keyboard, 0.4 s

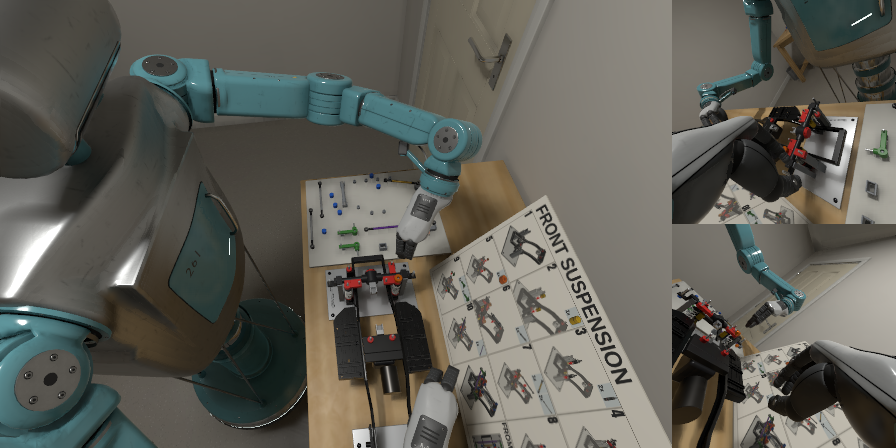R 126 587 79, 37 82 43, 32 -55 77, 12, tips 15 33 124, 21 60 125, 4 60 125. L 108 593 336, 0 100 0, 48 0 88, 11, tips 15 -28 124, 15 -65 125, 6 -43 74. Base. Camera 732, -5 83 55, 100 6 0

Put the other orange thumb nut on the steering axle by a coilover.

R> x1 L> d20 f14 w52 q16
